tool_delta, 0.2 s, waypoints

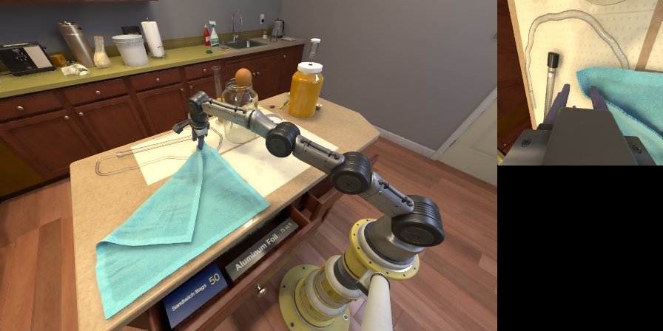R -221 464 625, -27 91 33, 53 42 -73, 40. Camera 497, 0 69 72, 100 0 0

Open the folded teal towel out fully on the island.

R500485494507498501500
